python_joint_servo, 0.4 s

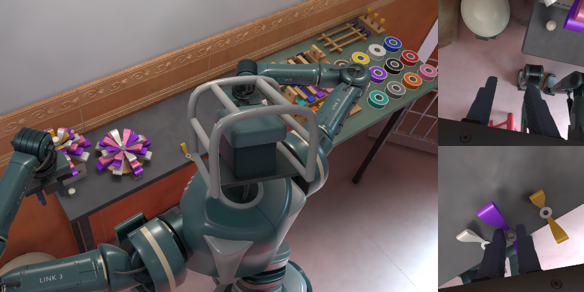R joints 119 74 -121 125 -85 83 -108, 356 -311 824, 0 1 -100, -41 -91 -1, 14. L joints 131 73 -109 123 -69 100 -133, 340 305 949, 1 0 -100, -6 -100 0, 35. Torso joints 254. Base. Camera -297 422 1943, 42 -44 -79, -61 -78 11
right.servo_j([2.073, 1.293, -2.117, 2.182, -1.488, 1.441, -1.876])
right.gripper.move(0.014)
left.servo_j([2.285, 1.271, -1.904, 2.152, -1.210, 1.748, -2.318])
left.gripper.move(0.035)
torso.move(0.254)
base.move(0.000, 0.000, 0.000)

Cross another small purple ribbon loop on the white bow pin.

right.servo_j([2.178, 1.086, -2.002, 2.124, -1.271, 1.525, -1.752])
right.gripper.move(0.013)
left.servo_j([2.284, 1.271, -1.905, 2.151, -1.211, 1.747, -2.319])
